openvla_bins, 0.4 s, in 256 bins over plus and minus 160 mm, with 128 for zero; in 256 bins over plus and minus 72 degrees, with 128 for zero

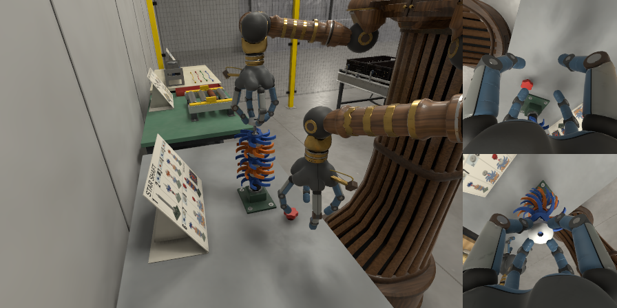R 83 -124 877, 6 88 48, 97 -17 19, 48, tips 0 -33 178, 35 0 178, 0 35 178, -33 0 178. L 238 168 769, 5 88 48, -11 48 -87, 95, tips 0 62 179, 52 0 179, 0 -52 179, -62 0 179. Base. Camera 669, -6 -88 -48

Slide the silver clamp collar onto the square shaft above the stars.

127 138 133 128 128 128 43 128 128 128 128 128 128 128 128 128 128 128 128 128 128 128 128 128 128 125 128 128 128 128 128 128 128 128 128 128 128 128 128 128 128
